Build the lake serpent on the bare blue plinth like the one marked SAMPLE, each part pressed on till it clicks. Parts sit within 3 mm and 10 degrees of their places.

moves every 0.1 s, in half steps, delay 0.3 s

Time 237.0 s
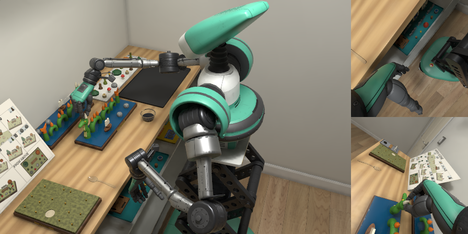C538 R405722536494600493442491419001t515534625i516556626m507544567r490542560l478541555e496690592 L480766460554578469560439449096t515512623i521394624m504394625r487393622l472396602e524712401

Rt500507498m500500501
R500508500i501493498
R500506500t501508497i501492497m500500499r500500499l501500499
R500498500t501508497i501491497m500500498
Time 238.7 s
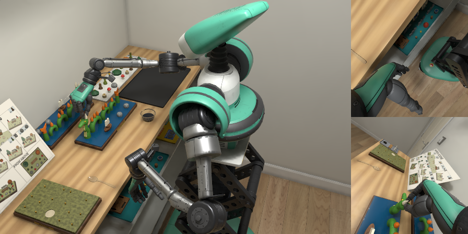C538 R405721536494600493442491419000t514535625i516556627m507544565r490542558l479541553e496691592 L480766460553578469560438449096t515512623i521394624m504394625r487393622l472396602e524712401

Rt501494499i499510499m500500501r500499501l500500501
Ri498514499m500499505r500500503l500499504
R500496500t501498500i499508498m500500503r500501504
R500488500t500502500i500501499m500500502r500501503l500499504e499488504
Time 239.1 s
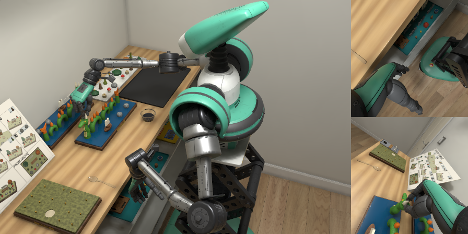C538 R405722536494600493442491419003t514532625i516556627m507544565r490542558l479541553e496691592 L480766460554578469560438449096t515512623i521394624m504394625r487393622l472396602e524712401

R501476501i500497500m499500502r500500502l501499503
R503460506500502500500t500502500i500497500r500500502l500500502
R506452517500506500500i500498500m500500502r500499501
R514456540500512500500m500500502r500499501l500500501
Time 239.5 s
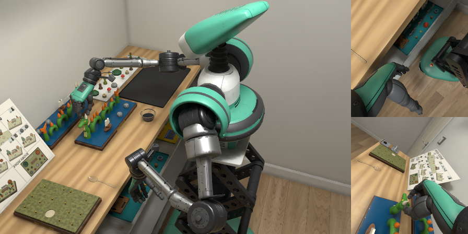C538 R405720536495600493442491419010t515530624i515565625m507544569r490543562l478539558e496690592 L480766460554578469560438449096t515512623i521394624m504394625r487393622l472396602e524712401

R526470565500516500500t500496500i500503500m500500502r500499501
R536488589501522499500m500500502
R543504604501528499500t500497500m500500502r500499501
R545512611500530500500e573510577
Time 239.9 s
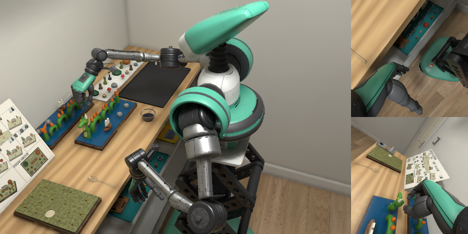C538 R407711542494600494437491423008t515531624i515563625m506543572r490542564l478539559e497687596 L480766460554578469560439449096t515512623i521394624m504394625r487393622l472396602e524712401

R545514611499528499500r500499501
R545514611500528497500
R545514611500530497500
R546516610500530497500
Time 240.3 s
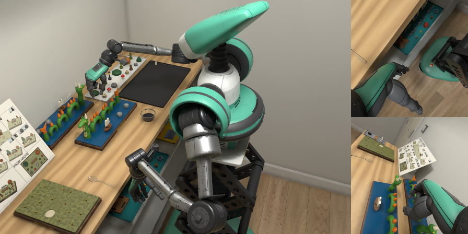C538 R416712565492600495422491438013t515527624i515566625m506543574r490541565l478539560e510689613 L480766460554578469560438449096t515512623i521394624m504394625r487393622l472396602e524712401

R545518611501530499500
R545518611501530499500e575488535
R545518611501528499500e574482531
R545520611501528499500
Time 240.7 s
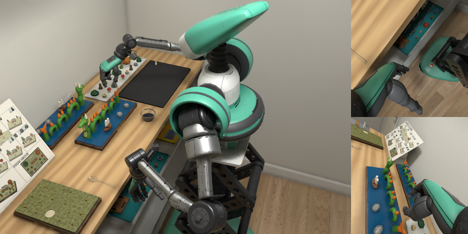C538 R426716589492600496410492457013t515527624i515566625m506543574r490540566l478539560e527690624 L480766460554578469560439449096t515512623i521394624m504394625r487393622l472396602e524712401

R545522611500530497500
R543520610499530499500
R543522610500530500500
R543522610501530499500
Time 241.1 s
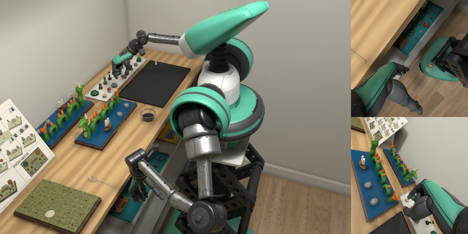C538 R436720614492600499403492478013t515527624i515566625m506543574r490540566l478539560e544688631 L480766460554578469560438449096t515512623i521394624m504394625r487393622l472396602e524712401

R545524611501530499500
R545526611501530499500
R543526610500528500500
R543526610500528500500
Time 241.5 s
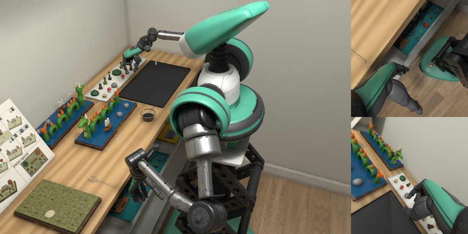C538 R446725639493600500400493501013t515527624i515566625m506543574r490540566l478539560e556684633 L480766460554578469560439449096t515512623i521394624m504394625r487393622l472396602e524712401

R544528609501530499500
R544528609501530499500e507492501
R543528610500530500500
R543528610500530500500
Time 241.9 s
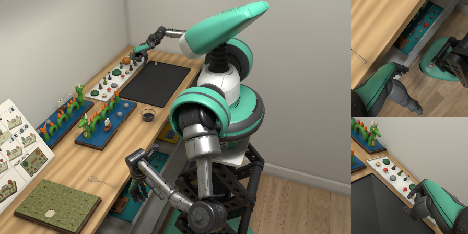C538 R456731663493600501403493523013t515527624i515566625m506543574r490540566l478539560e563682634 L480766460553578469560439449096t515512623i521394624m504394625r487393622l472396602e524712401

R543534607501528499500
R542534606501528499500
R539534597501526499500
R529536576501522499500
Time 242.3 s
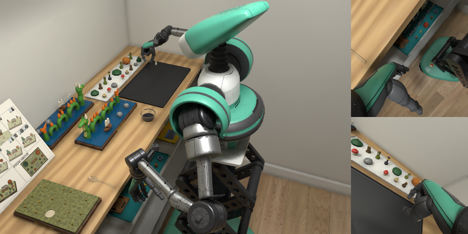C538 R464736684494600502409494541013t515527624i515566625m506543574r490540566l478539560e563682634 L480766460553578469560439449096t515512623i521394624m504394625r487393622l472396602e524712401

R520536554503516500500
R510528530503508500500
R503518511
hold
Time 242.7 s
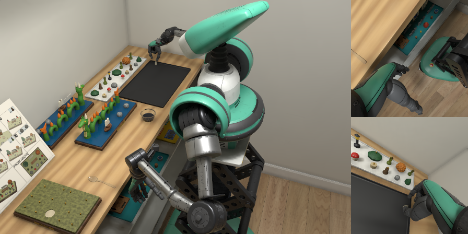C538 R473745706495600503419495559013t515527624i515566625m506543574r490540566l478539560e556686633 L480766460553578469560439449096t515512623i521394624m504394625r487393622l472396602e524712401

R500502500500502500500
hold
R499498499500500500500
R499500499
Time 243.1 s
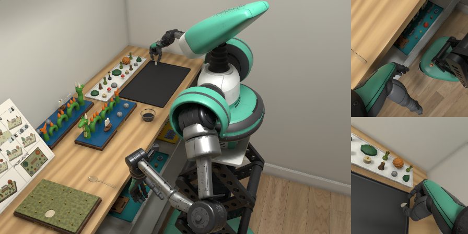C538 R474748709495600504421494561013t515527624i515566625m506543574r490540566l478539560e552688632 L480766460553578469560439449096t515512623i521394624m504394625r487393622l472396602e524712401

R503506500
R503512500
R503520500500498500500
R501524499
R500518500
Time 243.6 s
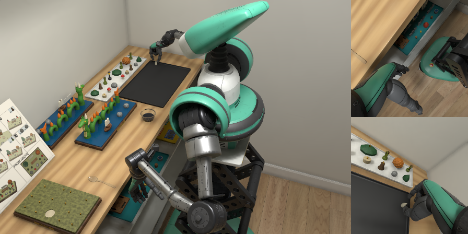C538 R475749709495600503421494561013t515527624i515566625m506543574r490540566l478539560e552689632 L480766460553578469560438449096t515512623i521394624m504394625r487393622l472396602e524712401

R500510500
hold
hold
Rt500503500i500496500
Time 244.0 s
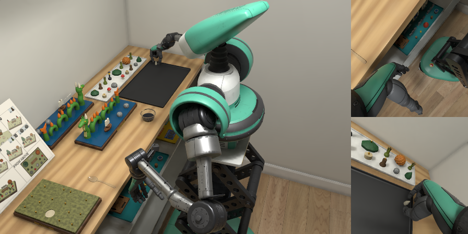C538 R475753709495600503420494560013t515527624i515566625m506543574r490540566l478539560e551690631 L480766460553578469560438449096t515512623i521394624m504394625r487393622l472396602e524712401

Rt500504500i500495500
Rt500504500i500495500
Rt500504500i500495500
Rt500504500i500495500
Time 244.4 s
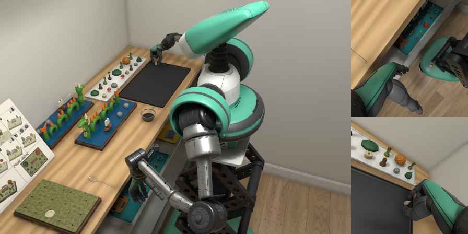C538 R475753709495600503421494560011t515528624i515564626m506543574r490540566l478539560e551690631 L480766460553578469560439449096t515512623i521394624m504394625r487393622l472396602e524712401

Rt501504500i501494500
Rt501504500i501494500
Rt500501499i500498499
Rt501506498i501494497m500500499r500500499l501500499
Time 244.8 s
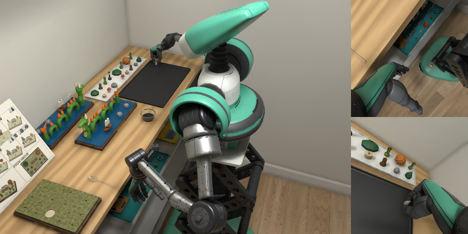C538 R475753709495600503421494560004t515532624i516558626m506543574r490540566l478539560e551690631 L480766460553578469560439449096t515512623i521394624m504394625r487393622l472396602e524712401

Rt501508498i501493497m500500497r500500497l501500497
hold
Rt501507498m500500497r500500497l501500497
Rm500500497r500500497
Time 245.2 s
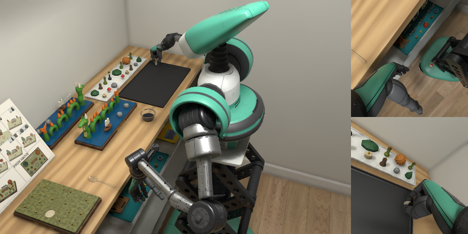C538 R475753709495600503421494560002t515533624i516556625m506544573r490540565l479539559e551690631 L480766460553578469560439449096t515512623i521394624m504394625r487393622l472396602e524712401

R500498500m500500497l500500498
R500492500m500500497r500500497l500500498
R500486500
R500482500m500500497r500501498l500501498
